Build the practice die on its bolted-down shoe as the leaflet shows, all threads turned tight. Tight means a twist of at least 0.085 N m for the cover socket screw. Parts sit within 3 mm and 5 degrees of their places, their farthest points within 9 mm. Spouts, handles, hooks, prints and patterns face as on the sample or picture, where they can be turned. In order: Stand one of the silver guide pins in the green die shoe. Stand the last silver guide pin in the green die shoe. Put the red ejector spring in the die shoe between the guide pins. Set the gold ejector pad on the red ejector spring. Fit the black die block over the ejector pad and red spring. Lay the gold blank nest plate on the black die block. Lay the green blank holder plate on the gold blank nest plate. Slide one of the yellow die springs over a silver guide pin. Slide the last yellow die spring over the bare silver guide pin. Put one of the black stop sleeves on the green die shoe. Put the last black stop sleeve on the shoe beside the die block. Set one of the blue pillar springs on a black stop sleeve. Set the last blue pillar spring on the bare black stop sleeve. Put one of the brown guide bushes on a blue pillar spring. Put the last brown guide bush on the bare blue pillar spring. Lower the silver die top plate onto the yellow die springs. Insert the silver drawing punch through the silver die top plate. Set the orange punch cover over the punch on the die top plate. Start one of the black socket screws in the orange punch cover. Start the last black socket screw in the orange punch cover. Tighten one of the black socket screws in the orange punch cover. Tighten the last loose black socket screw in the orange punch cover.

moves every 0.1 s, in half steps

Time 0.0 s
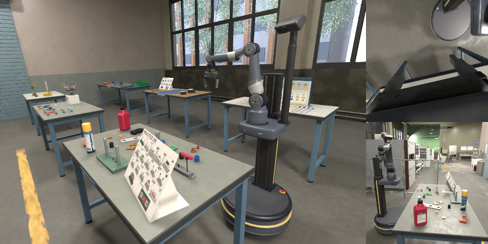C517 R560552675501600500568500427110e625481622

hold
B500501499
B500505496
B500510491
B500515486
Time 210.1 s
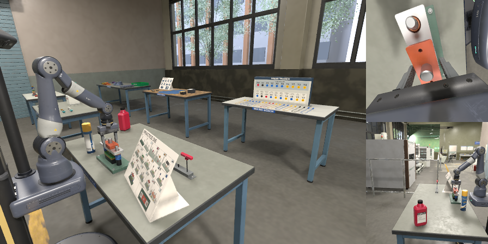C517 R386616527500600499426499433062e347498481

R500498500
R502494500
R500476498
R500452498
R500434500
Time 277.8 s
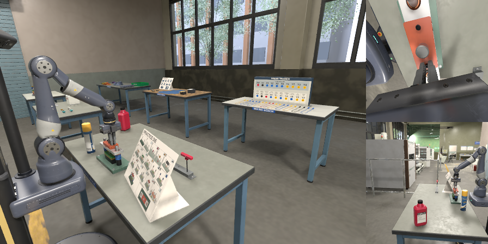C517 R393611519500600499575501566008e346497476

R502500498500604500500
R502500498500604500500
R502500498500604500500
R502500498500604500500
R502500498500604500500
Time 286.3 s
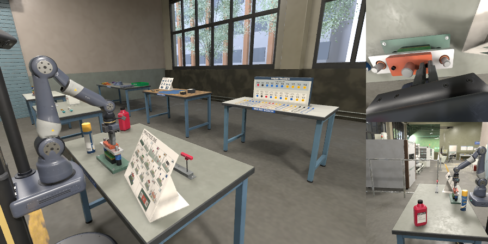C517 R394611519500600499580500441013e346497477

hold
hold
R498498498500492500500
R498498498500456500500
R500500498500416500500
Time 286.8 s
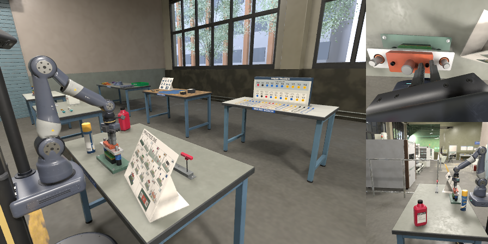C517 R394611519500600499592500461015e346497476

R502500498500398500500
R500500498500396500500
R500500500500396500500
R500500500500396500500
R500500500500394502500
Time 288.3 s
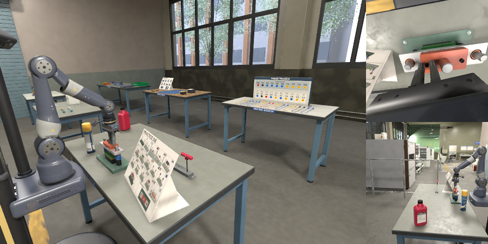C517 R394611519500600500417500555015e345497476

R500498500500396500500
R502500498498396500500
R502500498498394500500
R500500500500394500500
R500500500500394500500
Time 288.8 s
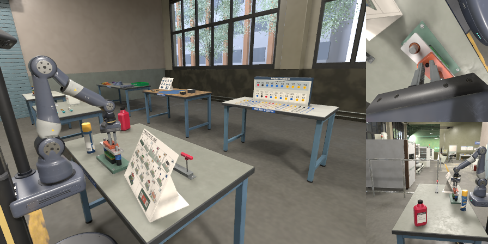C517 R394611519500600499408500461015e346497476

R500500498500394500500
R500498498500394500500
R500498498500394500500
R500500500500396500500
R500500500500396500500
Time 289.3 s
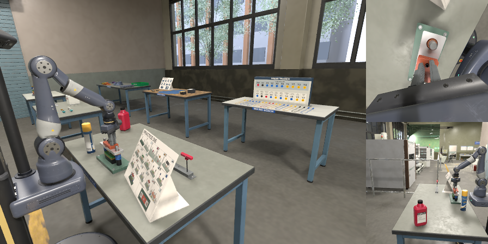C517 R394611519500600499481500402015e346497476

R500500500500402500500
R500500498500438500500
R500500498500480500500
hold
R500498500500500500485
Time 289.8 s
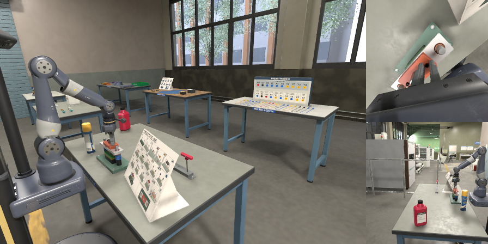C517 R394611519500600499519499402015e346497476

hold
hold
hold
R500500500500508500500
R500500500500544500500
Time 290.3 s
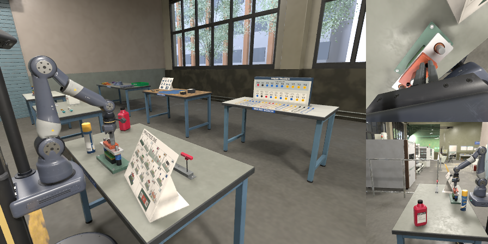C517 R394611519500600499513499401008e346497476

R500500500500582500500
R500500500500602500500
R500500500500604500500
R500500500500606500500
R500500500500606500500
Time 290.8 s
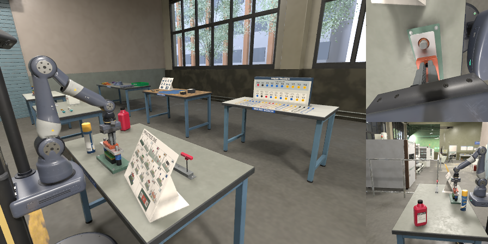C517 R394611519500600499427499432008e346497476

R500500500500606500500
R500500500500604500500
R500500500500606498500
R502500500500604498500
R502500500500606500500
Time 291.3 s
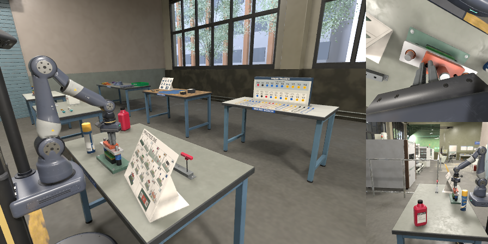C517 R393611519500600499403500523008e346497476

R502500500502606500500
R502500500502606498500
R502500500500604498500
R502500500500604500500
R502500500500604500500
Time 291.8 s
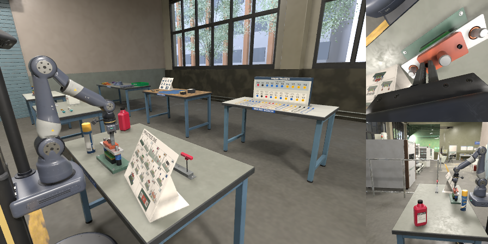C517 R393611519500600499466501594008e346497476

R502500500500606498500
R502500500500604498500
R502500500500604500500
R502500500500604500500
R502500500500604498500
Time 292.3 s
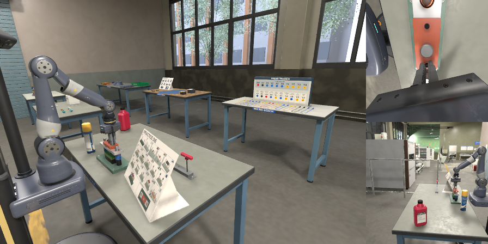C517 R393611519500600499560501580008e346497477

R502500500500604498500
R502500500500604498500
R502500498500604500500
R502500498500604500500
R502500498500604498500
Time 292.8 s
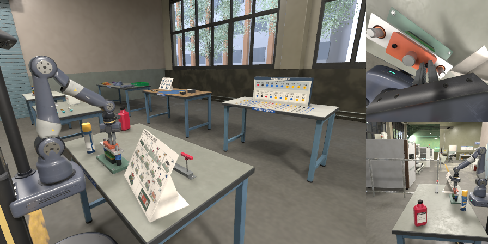C517 R394611519500600499600500495008e346497477

R502500500500604498500
R500500500500598498500
R500500500500564498500
hold
hold
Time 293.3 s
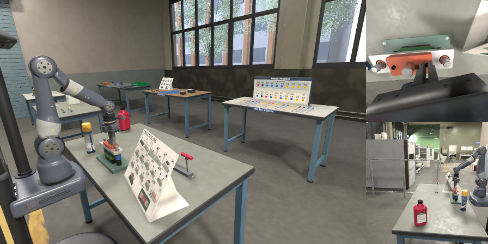C517 R394611519500600499581500442008e346497476

hold
R500500498500500500510
R500500498500500500506
hold
hold
R500498500500476500500
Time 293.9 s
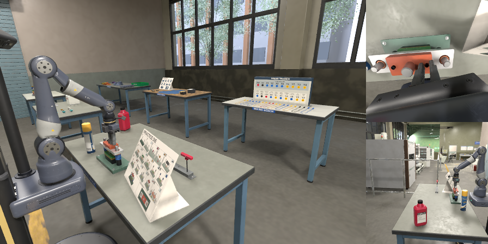C517 R394611519500600499581500442014e346497476

R502498500500434500500
R502500500500406500500
R500500498500396500500
R500500498500396500500
R500500500500396500500
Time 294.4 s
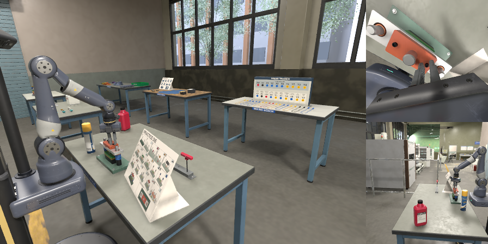C517 R394611519500600499598500519014e346497476

R500500500500394500500
R500498498500394500500
R500498498500398500500
R500500500500396500500
R500500500500394502500
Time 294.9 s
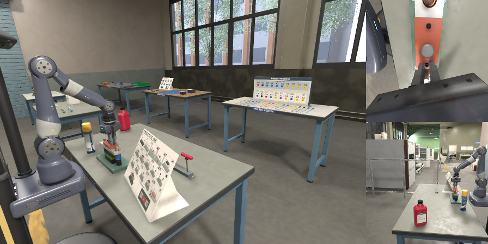C517 R394611519501600500539500592014e345497476

R500500498500394502500
R500500498500396500500
R500500500500396500500
R500500500500396500500
R500500498500396500500
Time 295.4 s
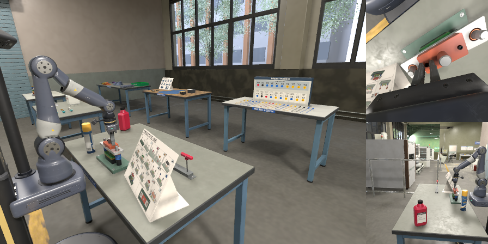C517 R394611519500600500445500583014e346497476

R500498498500394500500
R500498500500396500500
R500500500500394500500
R500500500500394500500
R500500498500394500500
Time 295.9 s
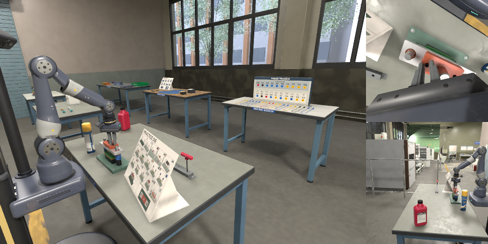C517 R394611519500600500400500499014e346497476

R502500498500396500500
R502500498500394500500
R500500500500394500500
R500498500500396500500
R500498500500396500500
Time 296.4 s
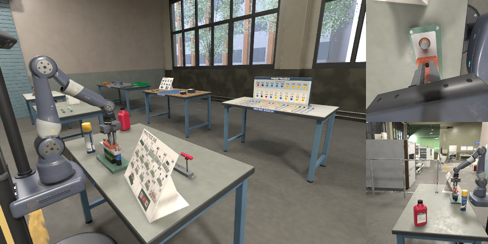C517 R394611519500600499445499416014e346497477

R500500498500396500500
R500500498500396500500
R500500498500418500500
R500500500500460500500
hold
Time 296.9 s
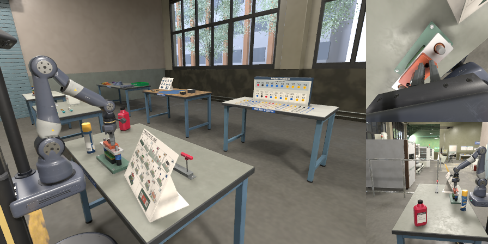C517 R394611519500600499518499402014e346497477

hold
R500498498500500500485
hold
hold
hold
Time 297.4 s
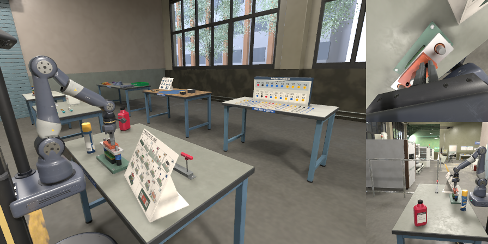C517 R394611519500600499519499402009e346497477

R500500500502524500500
R500500500502566500500
R500500500500596500500
R500500500500604500500
R500500500500604498500
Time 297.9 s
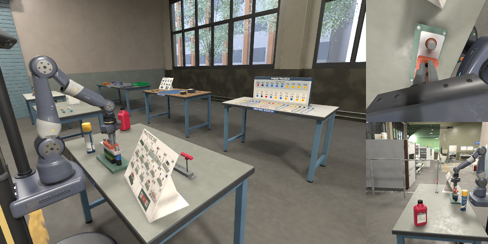C517 R394611519500600499458499409008e346497477

R500500500500604498500
R500500500500606500500
R500498500502606500500
R500498500502604500500
R502498500500606500500
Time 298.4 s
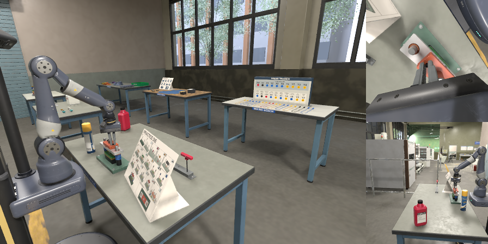C517 R394611519500600499401500484008e346497476

R502498500500606500500
R502498500500604498500
R502498500500604498500
R502498500500606498500
R502498500500604500500
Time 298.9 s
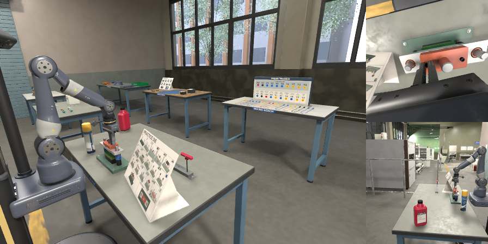C517 R393611519500600499433500574008e346497477

R502498500500604498500
R502498500500604498500
R502498500500604498500
R502498500500604498500
R502498500500606498500
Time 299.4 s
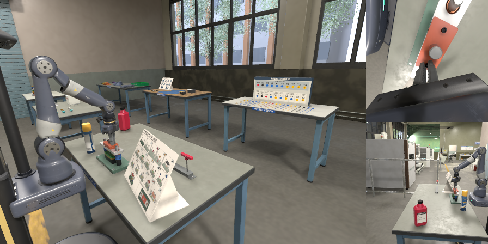C517 R393611519500600499524501597008e346497477

R502498500502606500500
R502498500502606500500
R500498500500608500500
R500498500500606498500
R500500500500606498500
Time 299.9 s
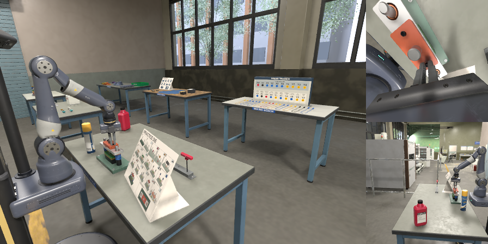C517 R394611519500600499594500535008e346497477

R500500500502608500500
R502500500502606500500
R502500500500606500500
R502500500500584500500
R502500500500540500500
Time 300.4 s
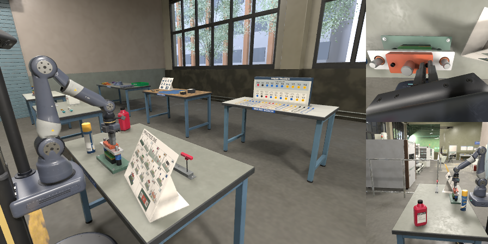C517 R394611519500600500584500445008e346497477

R500500498
hold
hold
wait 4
R500500498500500500510
R500500498500500500508
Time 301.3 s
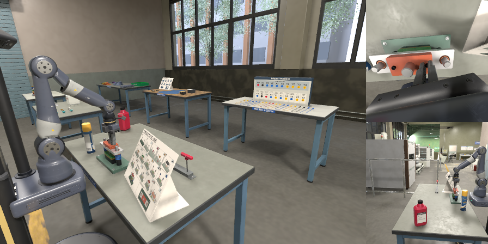C517 R394611519500600500581500442012e346497476

hold
R500500498
R500486498
R500462498
R506438486
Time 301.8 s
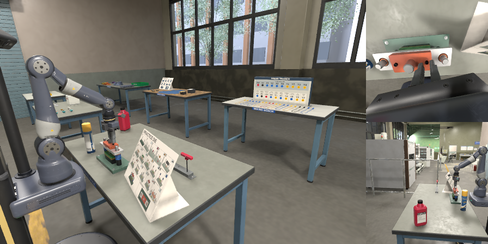C517 R394606519500600500581500442016e344497475

R514420466
R520424448500500500540
R524440438498500500540
R524460442498500500540
R520474456500500500539
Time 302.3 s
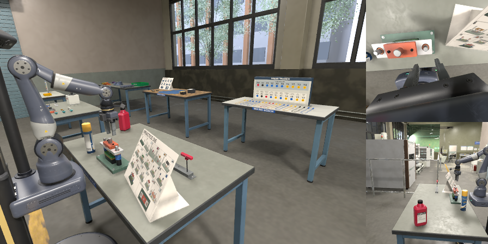C517 R399590505500600500581500442045e333496466

R514484472
R508492484
R504496492
hold
R500500498
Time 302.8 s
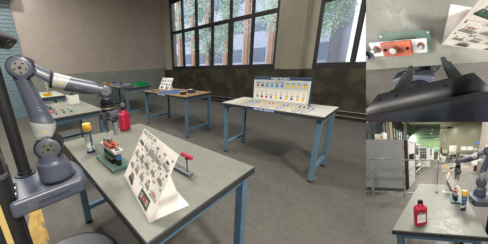C517 R401588502500600500581500442070e331496466

hold
hold
hold
hold
hold
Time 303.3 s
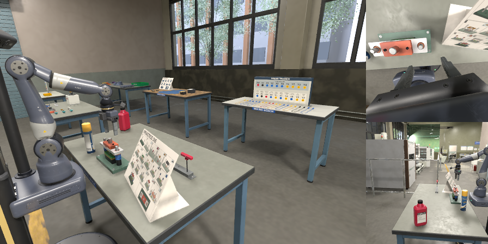C517 R401588502500600500581500442070e331496466

hold
hold
hold
hold
hold
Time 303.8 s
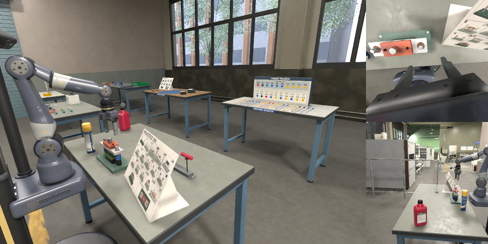C517 R401588502500600500581500442070e331496466

done
